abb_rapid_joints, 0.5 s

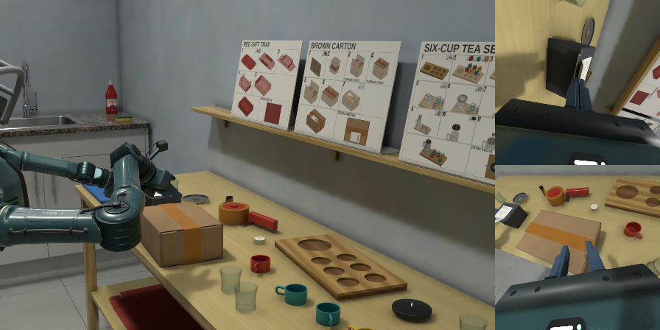R joints 89 24 -75 107 -125 69 49, 527 46 206, 64 46 -62, 59 -80 1, 31. L joints 101 96 -115 100 -138 14 137, 521 551 88, 91 9 -41, 40 3 91, 0. Torso joints 262. Base. Camera 222 -1437 616, 32 92 -21, 94 -33 1
T_ROB_R: MoveAbsJ [89.2,23.9,-74.6,106.9,-124.5,68.8,49.2], vmax, fine, tool0;
T_ROB_R: g_MoveTo 31.3;
T_ROB_L: MoveAbsJ [101.3,95.6,-115.5,100.3,-138.2,14.5,137.5], vmax, fine, tool0;
T_ROB_L: g_MoveTo 0.0;
Set_torso [261.6];
Set_base [0.0,0.0,0.0];

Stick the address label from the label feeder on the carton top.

T_ROB_L: MoveAbsJ [98.8,102.1,-101.1,106.9,-116.1,24.5,115.7], vmax, fine, tool0;
Set_base [0.2,0.0,0.0];
